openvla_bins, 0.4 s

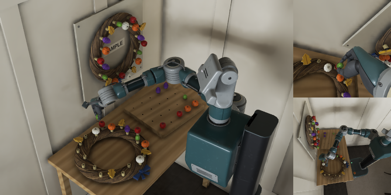R -239 89 1747, -2 77 63, -51 -55 66, 10, tips 15 29 124, 16 62 125, 6 45 66, -10 42 58, -22 41 53. Base. Camera 1317, 0 -78 -62

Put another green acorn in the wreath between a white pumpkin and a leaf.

82 146 115 128 128 128 0 128 128 128 128 128 128 128 128 128 128 128 128 128 128 128 128 128 128
